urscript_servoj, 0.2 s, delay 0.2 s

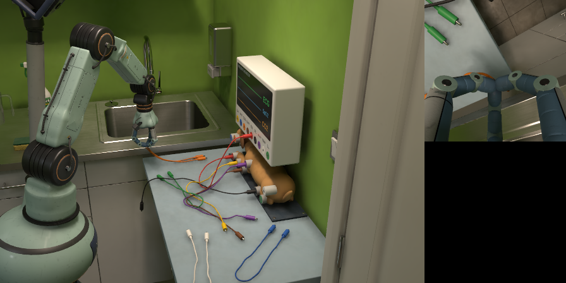R joints -49 23 107 -8 46 -65, 296 354 93, 0 -1 -100, -50 86 -1, 0, tips 0 -6 133, 8 3 134, -6 2 134. Torso joints 282. Camera 130 -1302 887, 23 88 -43, 97 -25 -1
servoj([-0.8623, 0.3963, 1.8721, -0.1471, 0.8010, -1.1352])
rq_move(255)
set_thumb([0.000, -0.006, 0.133])
set_index([0.008, 0.003, 0.134])
set_middle([-0.006, 0.002, 0.134])
set_torso([0.282])

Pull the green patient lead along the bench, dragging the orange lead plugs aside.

servoj([-0.8767, 0.4649, 1.9628, -0.1733, 0.6380, -1.0840])
set_thumb([0.000, 0.000, 0.128])
set_index([-0.002, -0.001, 0.126])
set_middle([0.005, -0.003, 0.126])
